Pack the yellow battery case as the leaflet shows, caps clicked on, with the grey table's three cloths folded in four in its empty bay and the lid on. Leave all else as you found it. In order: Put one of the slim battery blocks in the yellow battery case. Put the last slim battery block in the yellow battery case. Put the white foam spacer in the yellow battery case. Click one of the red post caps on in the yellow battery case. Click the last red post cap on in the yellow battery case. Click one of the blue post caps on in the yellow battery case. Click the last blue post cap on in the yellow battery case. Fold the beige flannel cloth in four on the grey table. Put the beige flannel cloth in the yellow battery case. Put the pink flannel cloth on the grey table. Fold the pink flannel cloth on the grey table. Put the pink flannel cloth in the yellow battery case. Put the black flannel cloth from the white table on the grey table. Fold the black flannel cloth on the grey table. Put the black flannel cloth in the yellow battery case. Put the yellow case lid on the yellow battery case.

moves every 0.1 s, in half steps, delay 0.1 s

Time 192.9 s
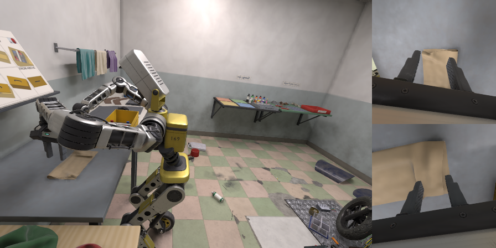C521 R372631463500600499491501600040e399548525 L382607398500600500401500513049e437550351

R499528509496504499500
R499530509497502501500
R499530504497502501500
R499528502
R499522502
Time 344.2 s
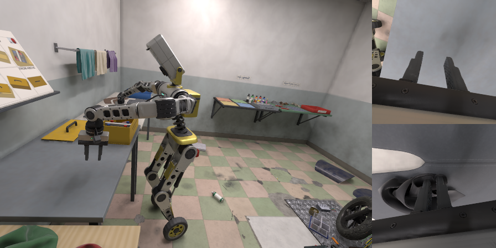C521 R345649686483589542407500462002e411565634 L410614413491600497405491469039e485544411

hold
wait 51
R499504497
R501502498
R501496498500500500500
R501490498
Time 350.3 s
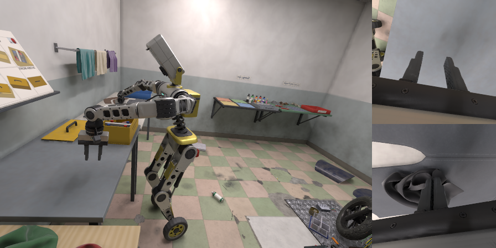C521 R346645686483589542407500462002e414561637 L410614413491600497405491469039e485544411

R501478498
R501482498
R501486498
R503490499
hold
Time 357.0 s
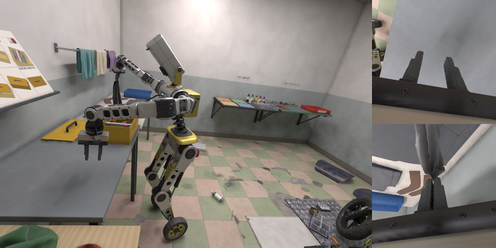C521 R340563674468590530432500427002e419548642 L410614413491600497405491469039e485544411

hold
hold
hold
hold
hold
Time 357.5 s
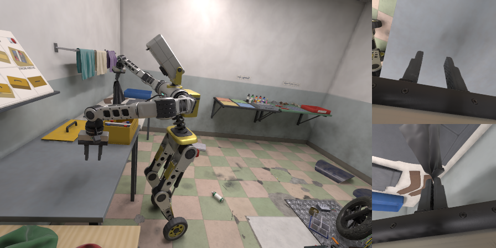C521 R340563674468590530432500427002e419548642 L410614413491600497405491469039e485544411

hold
hold
hold
hold
hold
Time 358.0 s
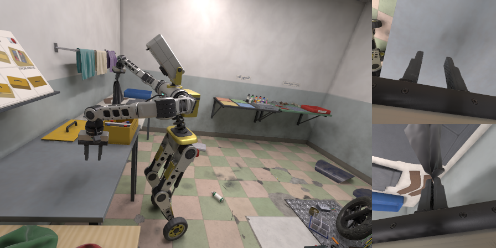C521 R340563674468590530432500427002e419548642 L410614413491600497405491469039e485544411

hold
hold
hold
hold
hold
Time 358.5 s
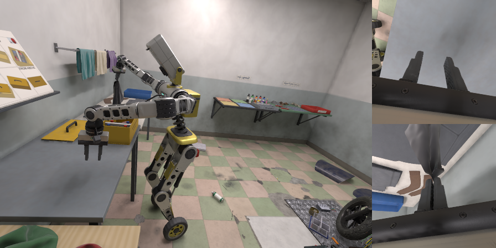C521 R340563674468590530432500427002e419548642 L410614413491600497405491469039e485544411

hold
hold
hold
hold
hold
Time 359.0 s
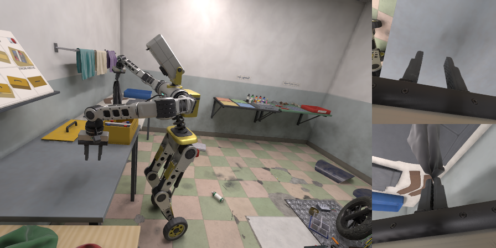C521 R340563674468590530432500427002e419548642 L410614413491600497405491469039e485544411

hold
hold
hold
hold
hold
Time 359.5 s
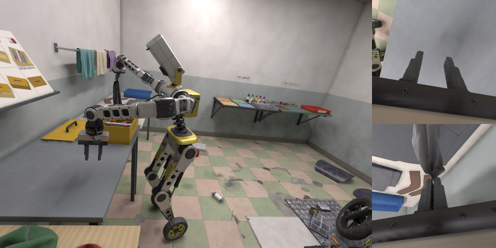C521 R340563674468590530432500427002e419548642 L410614413491600497405491469039e485544411

hold
hold
hold
hold
hold
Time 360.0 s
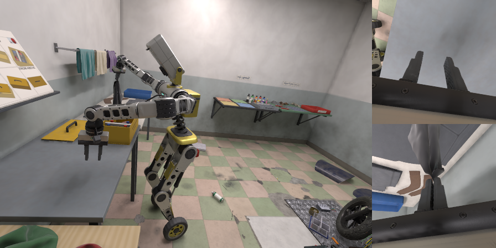C521 R340563674468590530432500427002e419548642 L410614413491600497405491469039e485544411

hold
hold
hold
hold
hold
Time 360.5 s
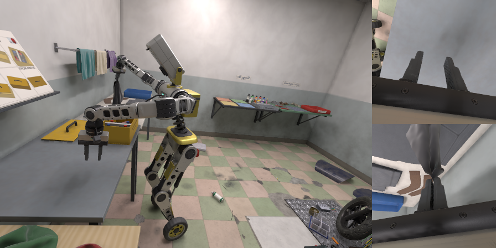C521 R340563674468590530432500427002e419548642 L410614413491600497405491469039e485544411

hold
hold
hold
hold
hold
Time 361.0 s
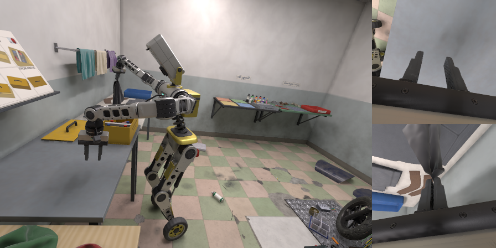C521 R340563674468590530432500427002e419548642 L410614413491600497405491469039e485544411

hold
hold
hold
R499500497
R499500494500498500500
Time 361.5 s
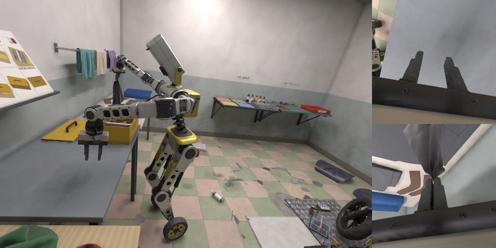C521 R340563674468590530432500427002e419548642 L410614413491600497405491469039e485544411

R499498490501496498500
R500498486501494498500
R499498480501490498500
R501498477501488498500
R500496471503486499500
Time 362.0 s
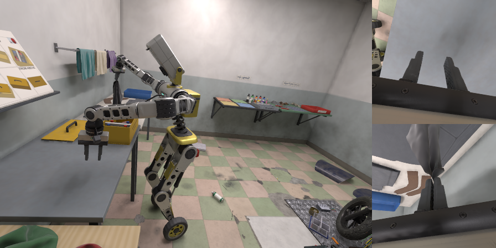C521 R340563671467590529436501423002e420548642 L410614413491600497405491469039e485544411

R498496467504484498500
R498496463502482497500
R498494456502480497500
R501494452505478496500
R500494447505476496500
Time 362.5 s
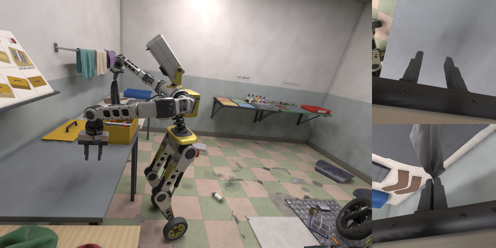C521 R340562661465590526449505414002e421549643 L410614413491600497405491469039e485544411

R499494441505472496500
R497492436505470496500
R499492434505468496500
R499492430506466494500
R500492425506466494500
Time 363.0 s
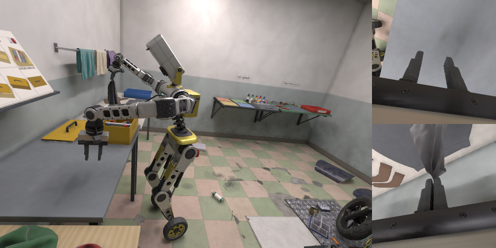C521 R339560644461590521474512404002e421549643 L410614413491600497405491469039e485544411

R498492424506466494500
R500492425506466494500
R500492425506464494500
R500492425506464494500
R500492425505466496500
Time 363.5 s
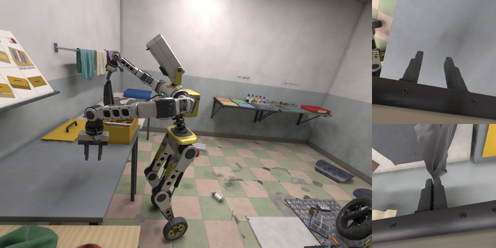C521 R339557623460591514508519402002e416548639 L410614413491600497405491469039e485544411

R501492426505466496500e482488483
R502494425507464497500e482486483
R502494425507464497500e480486479
R501496426507466497500e478486476
R501494426507466497500
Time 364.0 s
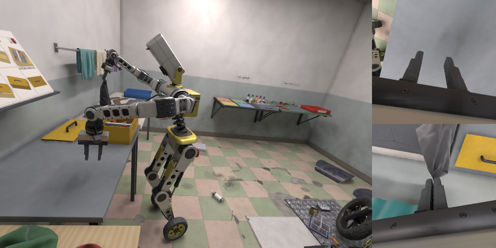C521 R339556604460591507538523411002e411544634 L410614413491600497405491469039e485544411

R502494425507464497500
R504496426507464497500
R504496426506466499500
R504494426507466500500
R507494425507464500500
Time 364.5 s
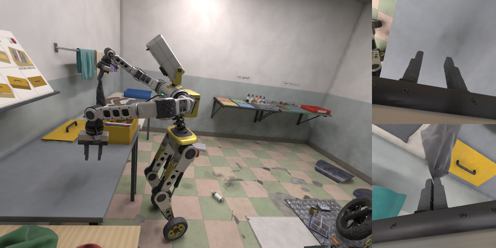C521 R340554582461592499568528432002e404541626 L410614413491600497405491469039e485544411

R507496425507464500500
R507498428507466500500
R510498427508466503500
R511498426507466504500
R511498426507466504500
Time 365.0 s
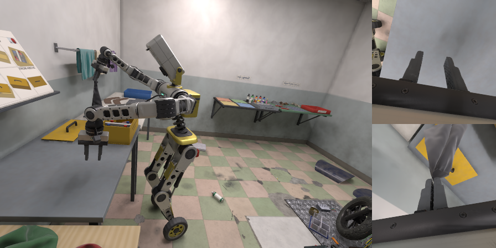C521 R342553561462592493586533461002e398538617 L410614413492600497405491469039e485544411

R510498427508464503500
R512498428508464503500
R513496427507466504500e488484461
R513496427507466504500
R513498427508466506500
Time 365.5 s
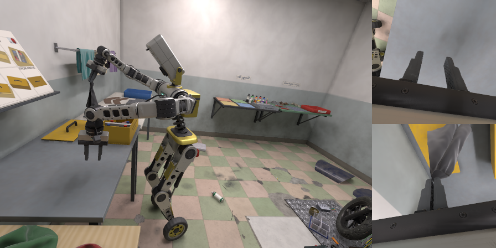C521 R346553540462592487592538494002e394535605 L410614413491600497405491469039e485544411

R513500427508466506500
R513498427507466504500
R513498427507464504500
R513498427507464504500
R515498428507466504500
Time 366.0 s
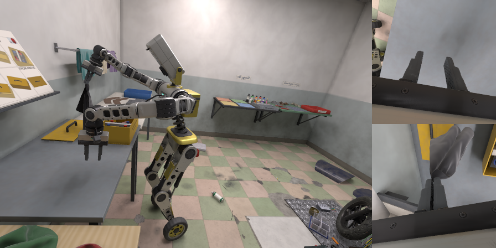C521 R349552520463591481587541528002e391533592 L410614413492600497405491469039e485544411

R515498428508466506500
R516498429508466506500
R520498434508466503500 L501500498503500499500
R526498440508466503500 L501498498506500502500
R530500445508466503500 L501498498509500504500
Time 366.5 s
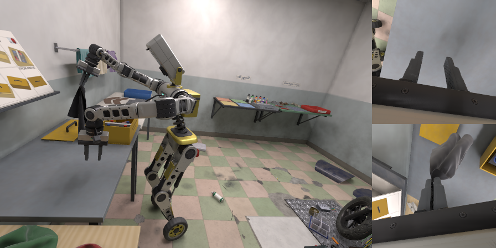C521 R354552500467591477571540558002e391531576 L410614413492600498405491469039e485544411

R533500450509466501500 L501496498512500503500
R539502456509464501500 L502496497515500503500
R545502462509464501500 L503496495518500505500
R547504466510466499500 L503494495522500507500
R547504469510468499500 L503492495524500507500
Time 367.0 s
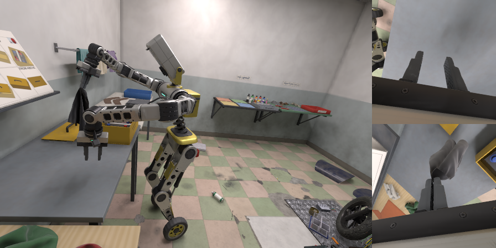C521 R364552487474593475546535581002e393530565 L411613412488599511406492467039e488546409

R547502469510468499500 L503492495527500506500
R544502470510468499500 L503490495529500507500
R542502473510470499500 L504490493530500508500
R538502475510472499500 L506490492532500510500
R536502476507474500500 L503488492530500508500
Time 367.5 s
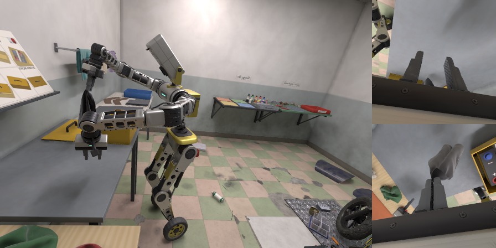C521 R376553478481596477519526595002e396528557 L412611411481591536406495466039e492551408

R533504479506478499500 L503488492529500507500
R528502483506480499500 L503488495529500507500
R526502483507482500500 L503490495527498506500
R524502485504484501500 L503492495523498506500
R521502487504486501500 L503492495518500505500
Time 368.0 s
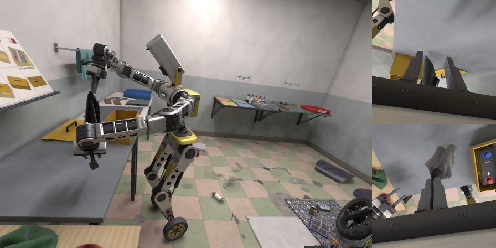C521 R385553473486597480498520598002e399528550 L413607409475576560407498464039e490556408

R516502491503488499500 L501492496517500504500
R513500492503492499500 L501494496512500503500
R509500494503494499500 L502498497511500502500
R506500494503494499500 L501498498
L500498500504500501500
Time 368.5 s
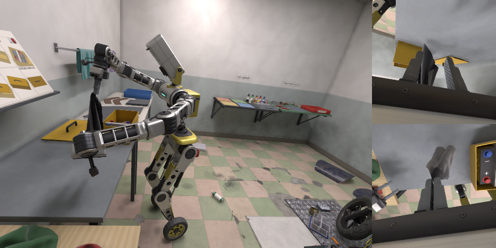C521 R389554470488598482488516598002e401527546 L414606407472565570407499464039e488559409

R501500498
hold
hold
hold
hold
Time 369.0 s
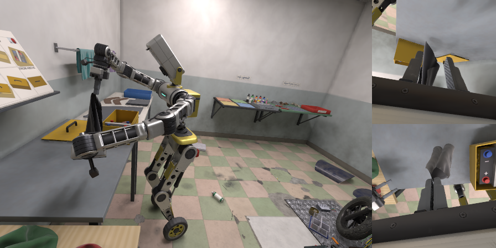C521 R390554469489598483487516598002e401527546 L414605407472564572407500464039e487559410

hold
hold
hold
hold
hold
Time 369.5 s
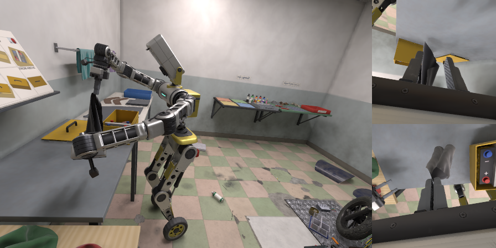C521 R390554469489598483487516598002e401527546 L414605407472564572407500464039e487559410

hold
hold
hold
hold
hold
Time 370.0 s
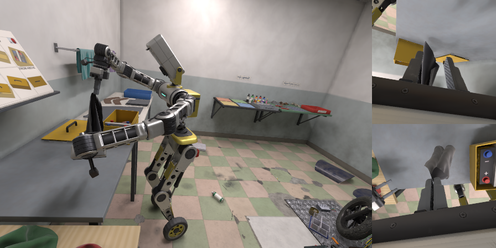C521 R390554469489598483487516598002e401527546 L414605407472564572407500464039e487559409

hold
hold
hold
hold
hold
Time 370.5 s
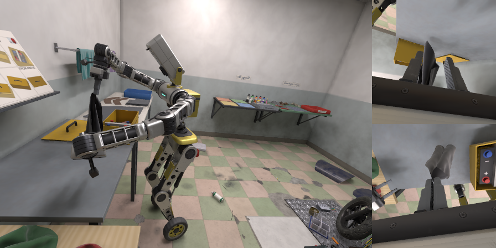C521 R390554469489598483487516598002e401527546 L414605407472564572407500464039e487559409

hold
hold
hold
hold
hold
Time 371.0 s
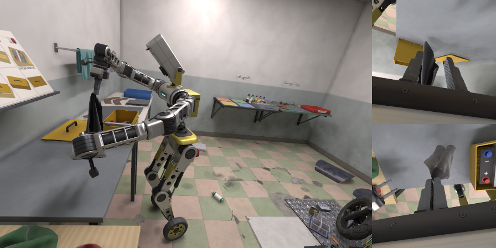C521 R390554469489598483487516598002e401527546 L414605407472564572407500464039e487559409

hold
hold
hold
L499500502
L497500505
L493498510502498501500
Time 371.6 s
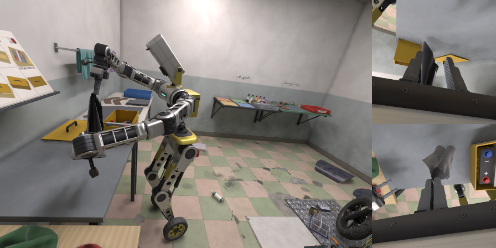C521 R390554469489598483487516598002e401527546 L414605408472564572407500464039e487559409

L490496515505496503500
L487496520507494504500
L484494528507494504500
L480494533508494503500
L477492538509492504500
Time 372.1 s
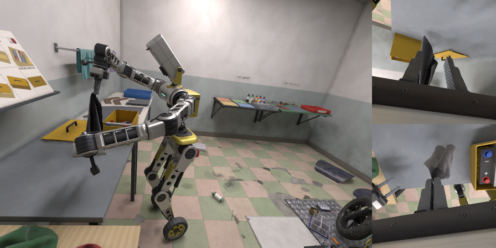C521 R390554469489598483487516598002e401527546 L410605413468560573408499460039e490560409

L472492541510490507500
L470490545512490508500
L467488550514488507500
L467490553514488507497
L467490553513488509500e506506499
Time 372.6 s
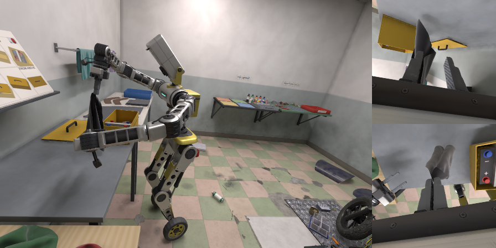C521 R390554469489598483487516598002e401527546 L403602425458550576412499452039e492562408

L466488554513488509500e503504499
L466492554514490507500e496510502
L465496551513490506500
L466502547508492506500
L470506545505496503500
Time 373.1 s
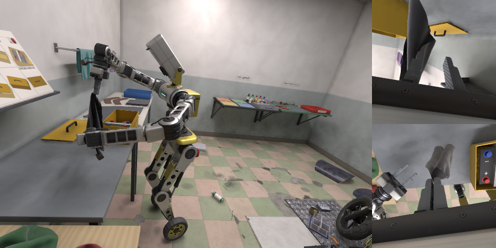C521 R390554469489598483487516598002e401527546 L393600440447537576418500443036e492564409

L473510540
L475512534502498501500
L479514527
L482512524500500500500
L485508519
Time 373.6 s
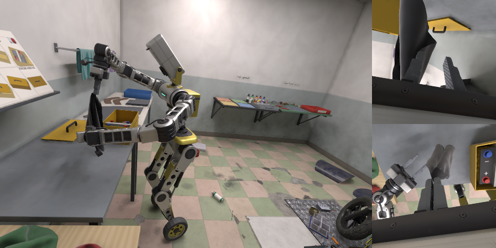C521 R390554469489598483487516598002e401527546 L386603450444534576420500441036e487567411

L490506515
L493504510
L496504507
hold
hold
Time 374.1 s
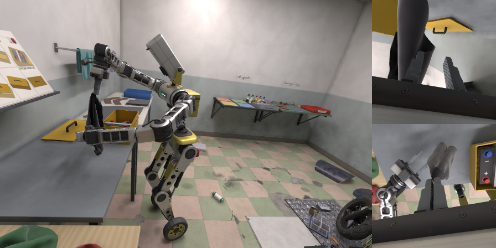C521 R390554469489598483487516598002e401527546 L383604454444534576419500441036e484568412

hold
hold
hold
hold
hold
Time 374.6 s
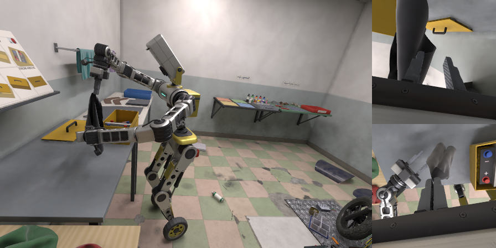C521 R390554469489598483487516598002e401527546 L383604454444534576419500441036e484568412

hold
hold
hold
hold
hold
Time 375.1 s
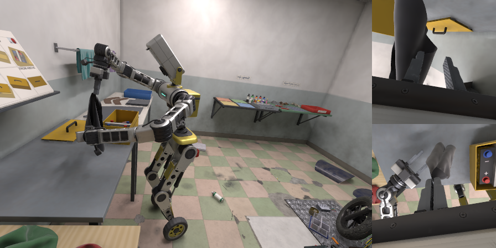C521 R390554469489598483487516598002e401527546 L383604454444534576419500441036e484568412

hold
hold
L501498498500500500512
L503498495500500500526
L503498495
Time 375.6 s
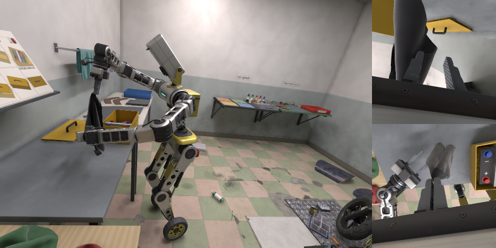C521 R390554469489598483487516598002e401527546 L383604454444534576419500441048e484568412

L503498495500500500512
hold
hold
hold
hold
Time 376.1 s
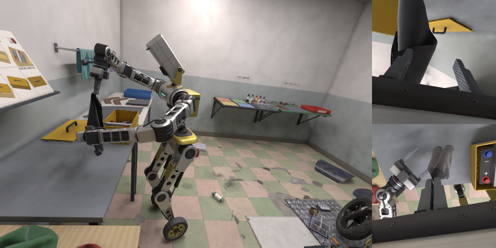C521 R390554469489598483487516598002e401527546 L384604453444534576420500441074e484568412

hold
hold
hold
hold
hold
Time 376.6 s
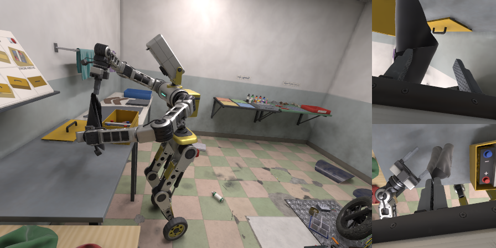C521 R390554469489598483487516598002e401527546 L384604453444534576420500441074e484568412

hold
hold
hold
hold
hold
